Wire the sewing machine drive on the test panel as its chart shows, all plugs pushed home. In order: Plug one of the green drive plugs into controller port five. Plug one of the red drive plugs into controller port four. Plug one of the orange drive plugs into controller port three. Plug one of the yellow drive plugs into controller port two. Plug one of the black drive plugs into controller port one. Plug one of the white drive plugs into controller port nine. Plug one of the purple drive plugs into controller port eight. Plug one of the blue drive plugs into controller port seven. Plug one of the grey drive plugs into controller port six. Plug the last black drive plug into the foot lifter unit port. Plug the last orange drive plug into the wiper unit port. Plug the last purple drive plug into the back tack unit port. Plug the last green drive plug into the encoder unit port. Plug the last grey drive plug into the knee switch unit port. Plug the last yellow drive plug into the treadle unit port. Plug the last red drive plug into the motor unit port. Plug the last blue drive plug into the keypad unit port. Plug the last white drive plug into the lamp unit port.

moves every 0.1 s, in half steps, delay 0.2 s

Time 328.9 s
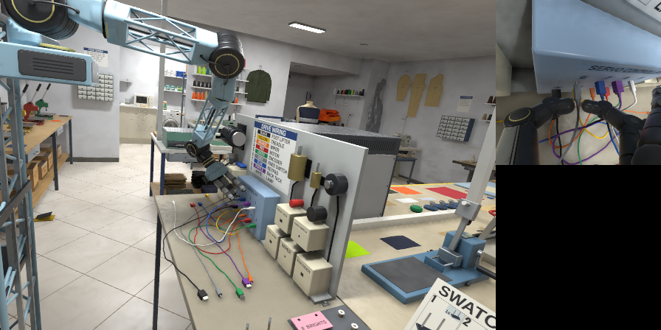C514 R496617552566574485521462410010t500482658i530624657m500515660r470625657e478475495

R504496499t500500499m500499500
R508494501t500507495i500497503m500489493r500497503
R511492502t500514490i500493506m500478485r500493506
R514492502t500520487i500493506m500471479
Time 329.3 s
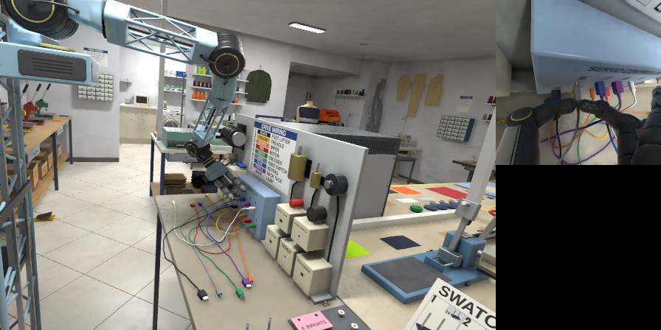C514 R496616552566574485521462410005t500484659i530624657m500512661r470625657e478475495

R517494503i500492506r500492506
R519494503i500492506m500473481r500492506
R522494504i500492506r500492506
R525496504i500492505r500492505
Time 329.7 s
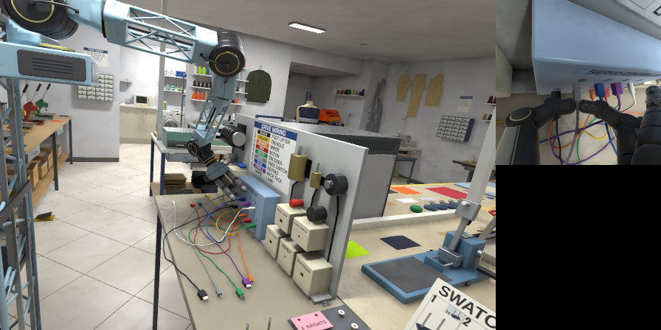C514 R497616552565574485522462410002t500484658i530617663m500510659r470618663e478474495

R525498504i500492505r500492505
R525500504i500492505r500492505
Ri500492505r500492505
R524500503i500492504r500492504
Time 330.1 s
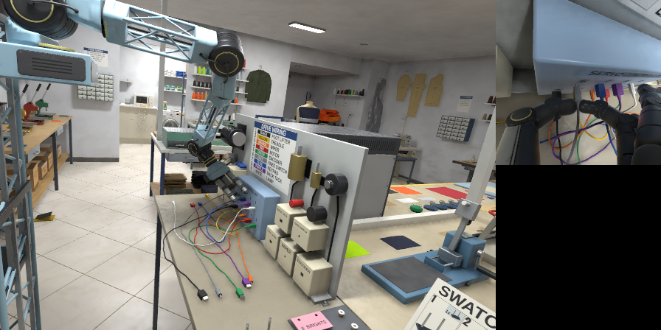C514 R497616552565574485523462410001t500485657i530608670m500510659r470608669e478474495

R523496501
R517494500e503502491
R513494498i500496501r500496502e503498491
R512494499e500502497
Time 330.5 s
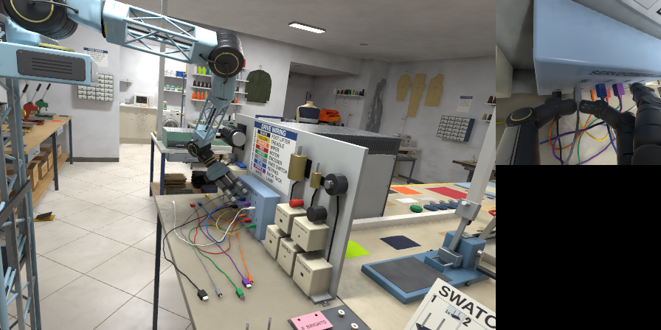C514 R497616552566574485522463410001t500486657i530598675m500510659r470599675e478474495

R512496499
hold
R512496499
hold
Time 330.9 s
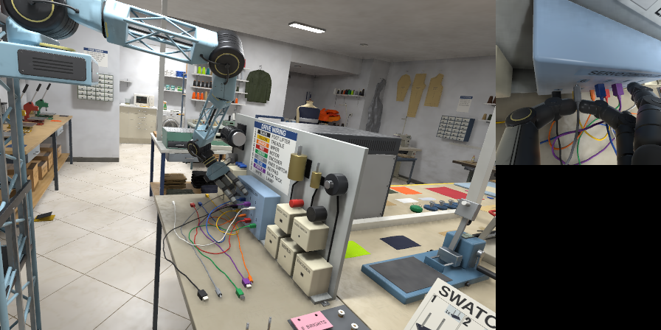C514 R497616552566574485522462410001t500486657i530594676m500509659r470595676e478475495

hold
Rt500515491i500503499m500476484r500503498
Rt500507495i500512494m500489492r500514492
Rt500496500i500522488m500505499r500517491
Rt500492501i500521487m500511501r500522486
Rt500492502i500516489m500512502r500518487
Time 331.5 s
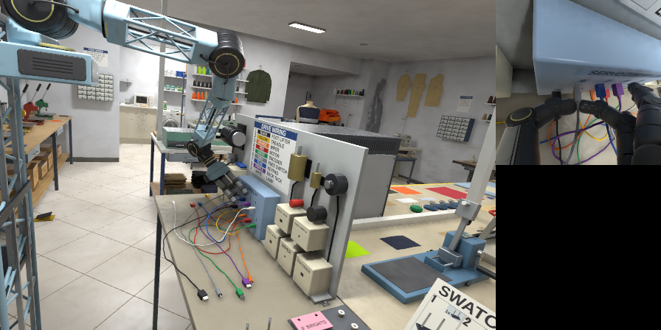C514 R497616552566574485522462410001t500485657i530597675m500509659r470598675e478475495

Rt500493502i500512490m500511502r500513490
Rm500504501r500508494
Rt500499500i500505496m500500501
Rt500501500m500498500
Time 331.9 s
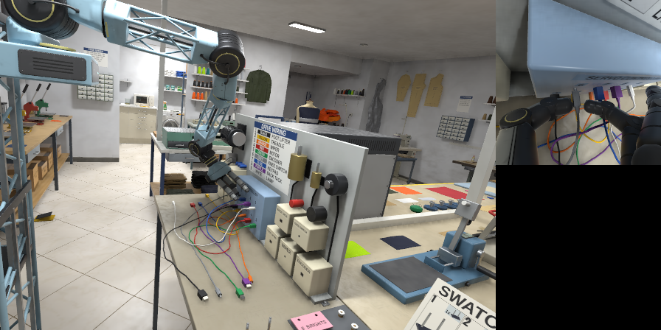C514 R499616552566574485521462410020t500478658i530620661m500521660r470621660e478475494

Rr500501499
hold
hold
R497500500
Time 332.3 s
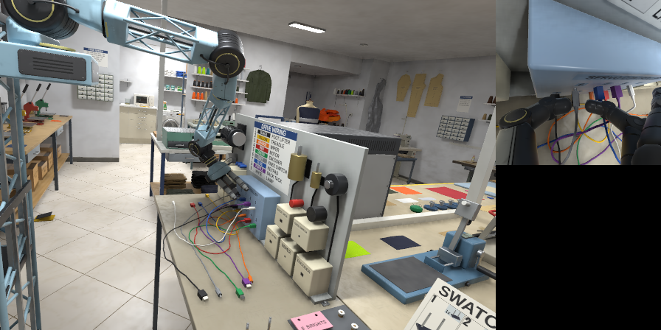C514 R498616552566574485521462410021t500477658i530625657m500521660r470623658e478475494

R492500499500502500500
R489500498
R486500498
hold
R494500499
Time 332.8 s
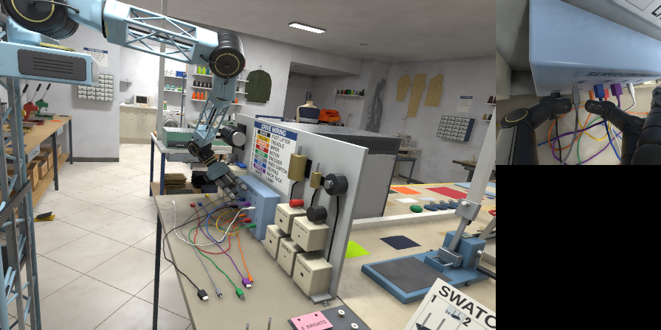C514 R497616552566574484521462410020t500478658i530625657m500521660r470623658e478475495

hold
hold
hold
R499502498t500503500m500496500
Rt500504500m500495500
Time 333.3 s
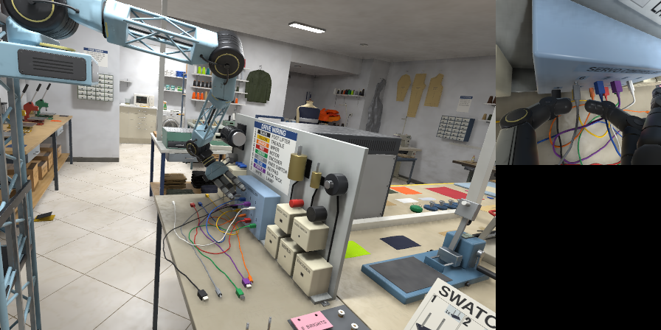C514 R496616552566574484521462410020t500478658i530625657m500521660r470623658e478475495

R499502498t500504500m500495500
Rt500504500m500495500
Rt500504500m500495500
R502500499t500504500m500495500
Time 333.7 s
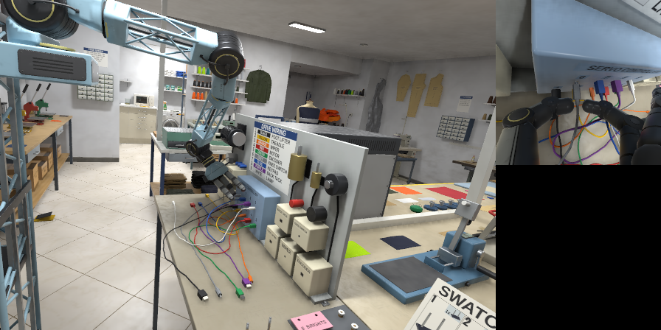C514 R496616552566574484521462410012t500481658i530625657m500516660r470623658e478475495

R504500499t500504500m500495500
R506498498t500499499m500495500
R509496499t500503497i500499501m500494497r500501499
R513494501t500511493i500494505m500484490r500498502
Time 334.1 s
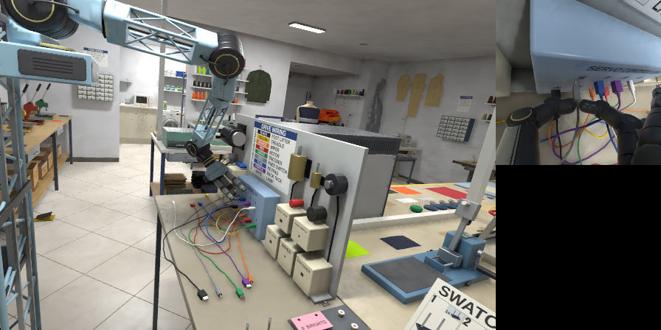C514 R496616552566574484521462410004t500484659i530625657m500511660r470623658e478475495

R515494504t500518489i500493506m500476482r500494505
R518494505t500520488i500493506m500474481r500491507
R522494504500502497500i500492506r500491507
R527494503i500492506r500493505
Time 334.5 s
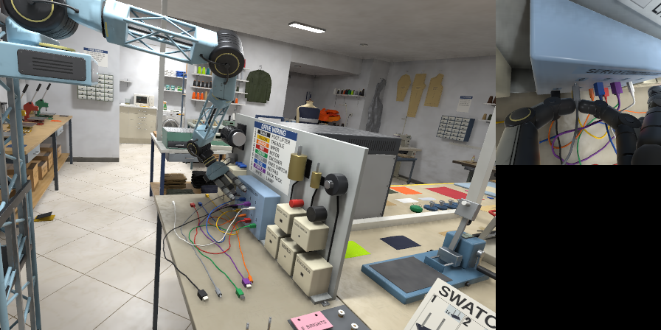C514 R497616552565574484521462410002t500484658i530619661m500509659r470619662e478475495

R528496505i500492506r500497502
R529498504i500492505
R529500504i500492505r500501499
R528502502i500493504
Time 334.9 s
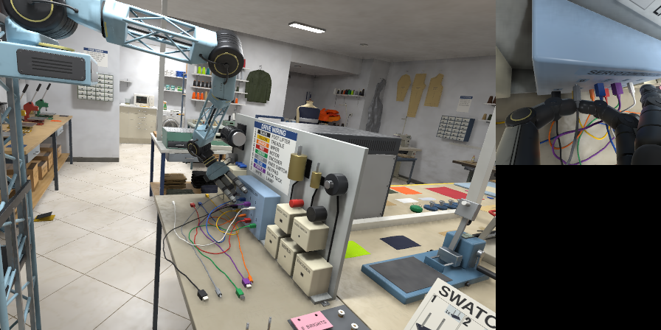C514 R497616552566574485521462410000t500486656i530611668m500508658r470607671e478475495

Rt500517491i500492504m500475483
R526498502
R520494498i500494503m500475484r500504497
R515492497i500494502
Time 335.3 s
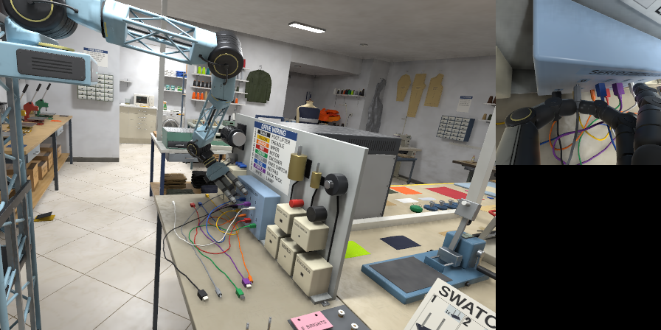C514 R497617552566574485521462410000t500486655i530601673m500508657r470603673e478475495

R512494496
hold
R513498498
hold
hold
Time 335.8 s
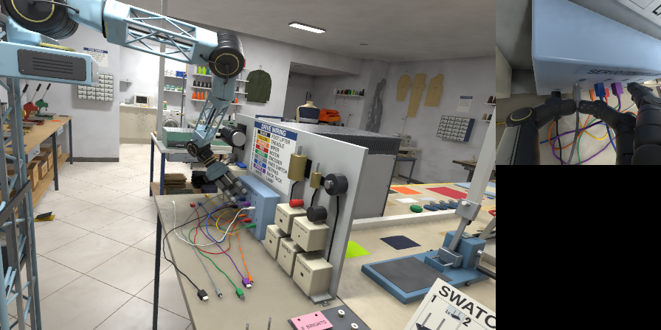C514 R497616552566573485521462410000t500486656i530594676m500508658r470602674e478475495

hold
Rt500515491i500503499m500478485r500508495
Rt500506496i500515493m500491493
Rt500496501i500524486m500506501r500516489
Rt500492502i500521487m500512502r500520485
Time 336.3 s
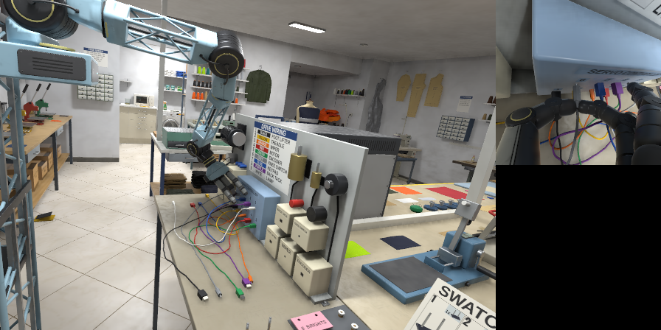C514 R497616552566573485521462410000t500486656i530595676m500508658r470602674e478475495

Rt500491502i500516489m500514503r500516487
Rt500492502i500511492
Rt500494501m500504501
Rt500499500r500505496
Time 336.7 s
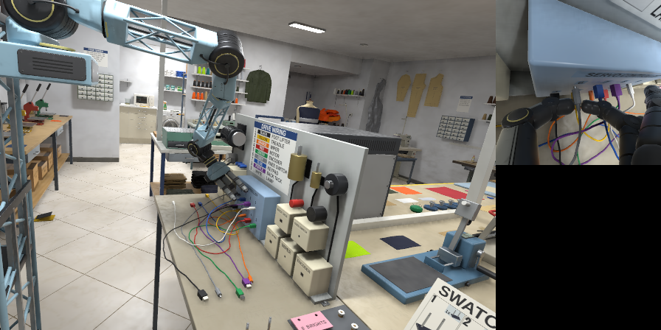C514 R498616552566573484520462410014t500480657i530618662m500517659r470620662e478475495

Rt500501500m500499500
Rt500502500m500499500
Rm500499500
Ri500502498
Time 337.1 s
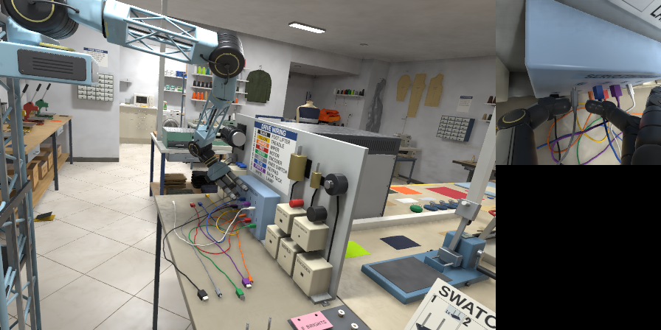C514 R498616552566573484520462410022t500476658i530623658m500521660r470623659e478475495

R496498501
R490500500
R487500499
R487500499501500502500
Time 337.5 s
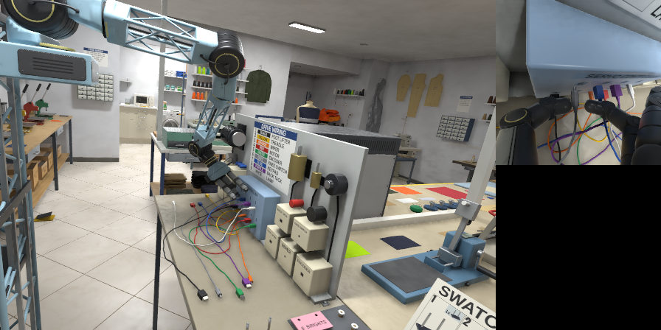C514 R498616552566573484520462410020t500477658i530623659m500520660r470625657e478475495

R490500500
hold
hold
hold
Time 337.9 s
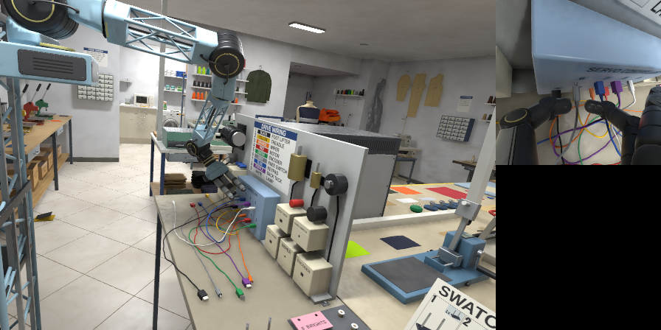C514 R496616552566574484520463409020t500477658i530623659m500520660r470625657e478475495

R499504498
R499510498
R499510498
hold
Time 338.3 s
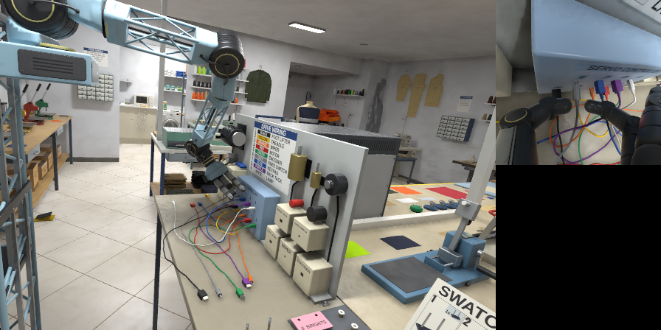C514 R495616552566574484520463409020t500477658i530623659m500520660r470625657e478475495

hold
hold
R502498499t500503500i500502498m500496500
R502496499t500505500m500495500
Rm500495500
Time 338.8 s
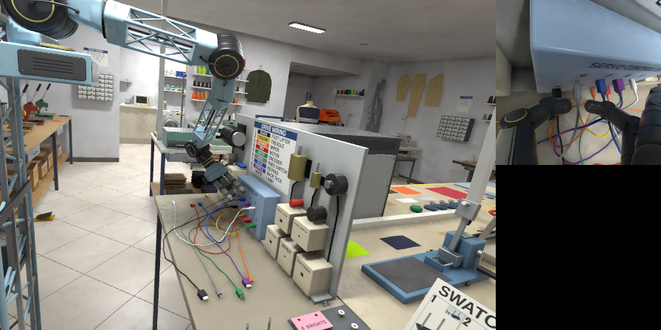C514 R495617552566574484520463409020t500477658i530623659m500520660r470625657e478476495

Rt500504500m500495500
Rt500503500m500495500
Rt500503500m500495500
R503498500t500504500m500495500
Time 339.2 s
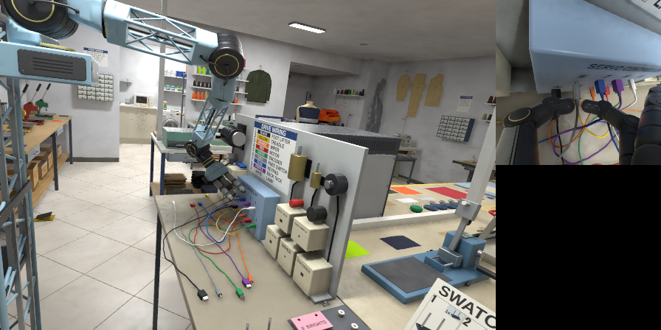C514 R496617551566574484520463409009t500482658i530622659m500514660r470625657e478476495

R506494498t500504500m500495500
R510492500t500504500m500496500
R513492501t500505500
R514492502t500505500
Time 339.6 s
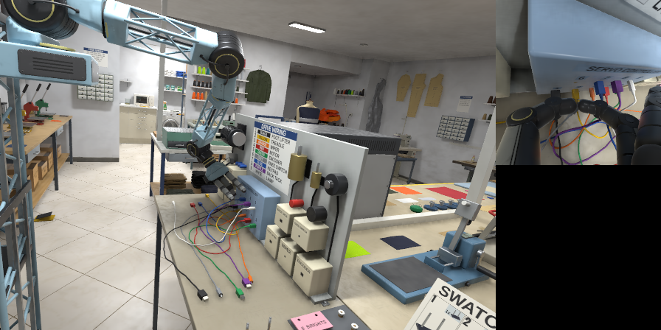C514 R496616551566574484520463409000t500486658i530622659m500509660r470625657e478475495

R514492502t500502499m500496498r500499501
R513494505t500501498i500499500r500496504
R513498505t500501498i500497502r500494505
R512502504i500497502m500496498r500494505
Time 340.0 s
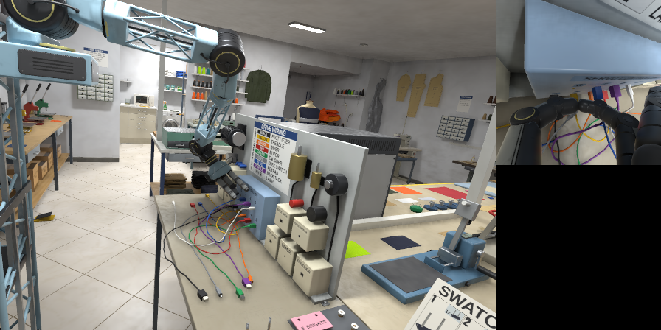C514 R499615552566574484520463409000t500488659i530622660m500508661r470625657e478474494

R508506501i500499500r500496503
R504508499e501512494
R500508500i500504497r500502499
hold
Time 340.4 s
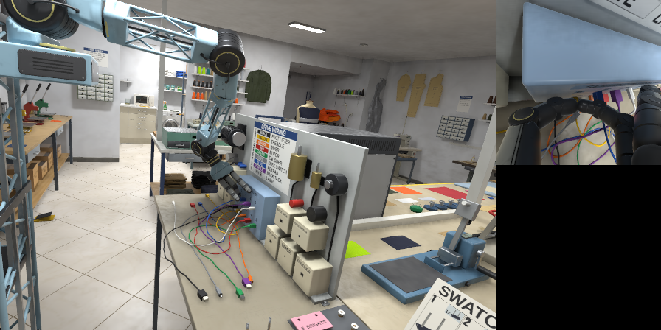C514 R501616553566574484520463409000t500488658i530613667m500507660r470614666e478474495

R496498501i500505496
R489494498t500501499m500497498
R485494496i500502498r500499501
R487498495
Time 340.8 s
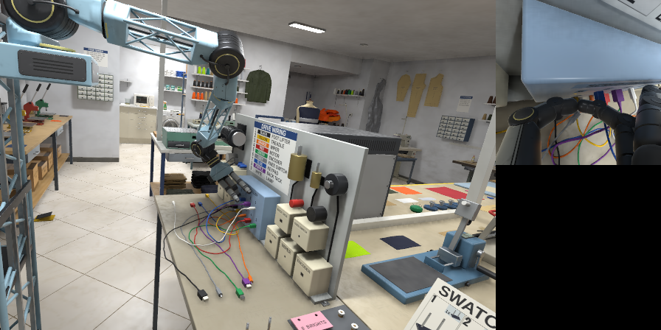C514 R501616553566574484520463409000t500488658i530615666m500507660r470616664e478475494

R491500497
Ri500504497r500500499
Rr500501499
Rt500501499
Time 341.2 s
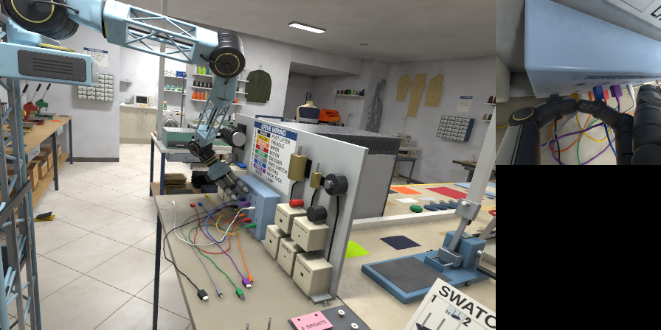C514 R498616552566574484520463409000t500487658i530612668m500507660r470616665e478475494

Rm500498499
hold
R499500498500498500500
R494500499500498497500
R493498497501496494500
R493498500503496493500t500501499
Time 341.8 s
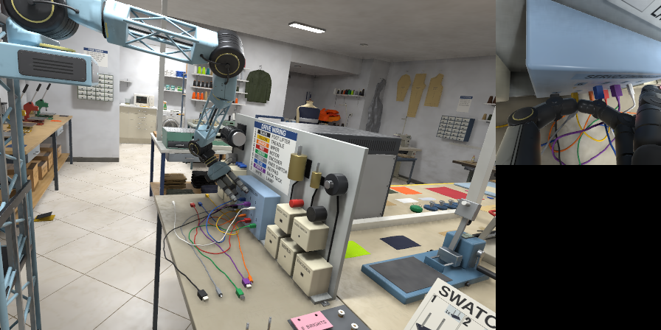C514 R498616552566574485520463409000t500487658i530614666m500507660r470613667e478475494

R497496502503494493500
R498496501503494493500
R501498502503496493500
R504500502
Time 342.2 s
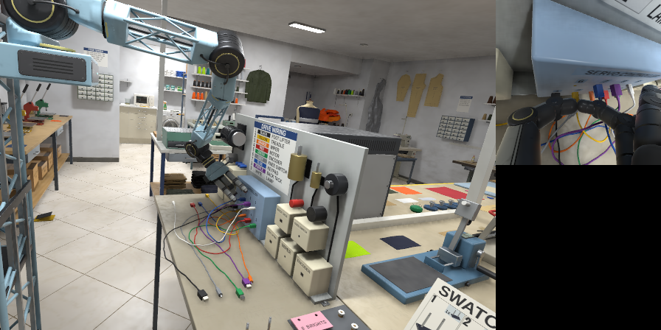C514 R497615552569571488522463410000t500487658i530614666m500507660r470613667e478475495

R507500503
R508498504
hold
R503500500
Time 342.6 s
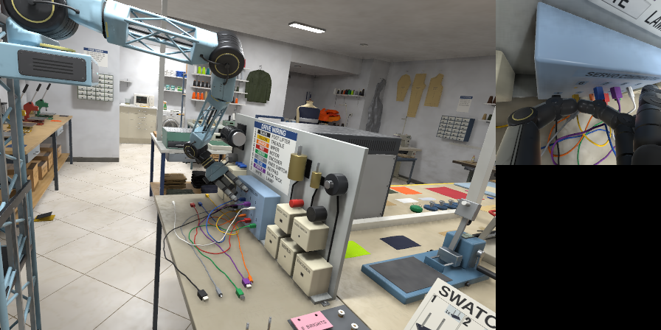C514 R498615553571569490522464410000t500487658i530614666m500507660r470613667e478475495

hold
hold
hold
R496500501500498497500
